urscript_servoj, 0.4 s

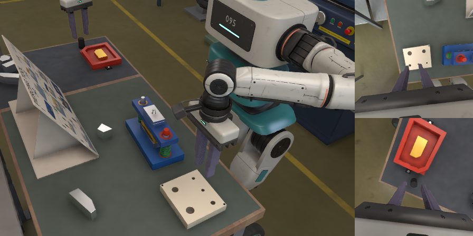R joints 108 73 -119 54 -78 83 -127, 427 -656 920, 0 0 -100, 96 29 0, 49. L joints 122 60 -116 104 -75 88 41, 440 320 1008, 0 0 -100, 0 -100 0, 33. Torso joints 364. Base. Camera 830 757 1634, -43 -64 -64, -85 52 7
servoj([1.8785, 1.2725, -2.0847, 0.9457, -1.3697, 1.4486, -2.2247]) # right
rq_move(156) # right
servoj([2.1258, 1.0497, -2.0245, 1.8227, -1.3036, 1.5396, 0.7096]) # left
rq_move(189) # left
set_torso([0.364])
set_base([0.000, 0.000, 0.0000])

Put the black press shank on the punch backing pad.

servoj([1.7808, 1.2636, -2.0851, 0.9361, -1.3310, 1.3588, -2.2319]) # right
set_base([0.000, 0.000, -0.0003])
